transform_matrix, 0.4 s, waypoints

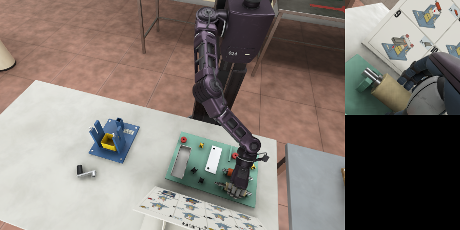R 617 23 35, 17 -4 -99, 96 -21 17, 41, tips 12 12 105, 18 66 105, 4 66 106, -10 67 103, -23 70 91. Base. Camera 891 -237 860, -60 -4 -80, -9 100 3
matrix: 0.209 0.964 0.167 0.617 0.978 -0.205 -0.040 0.023 -0.004 0.172 -0.985 0.035; gripper: 0.041; thumb: 0.012 0.012 0.105; index: 0.018 0.066 0.105; middle: 0.004 0.066 0.106; ring: -0.010 0.067 0.103; little: -0.023 0.070 0.091
base: 0.000 0.000 0.000

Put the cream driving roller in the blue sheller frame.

matrix: 0.209 0.963 0.169 0.617 0.978 -0.205 -0.039 0.023 -0.003 0.173 -0.985 0.033; gripper: 0.032; thumb: 0.012 0.018 0.105; index: 0.018 0.060 0.105; middle: 0.004 0.062 0.106; ring: -0.010 0.062 0.103; little: -0.023 0.062 0.092
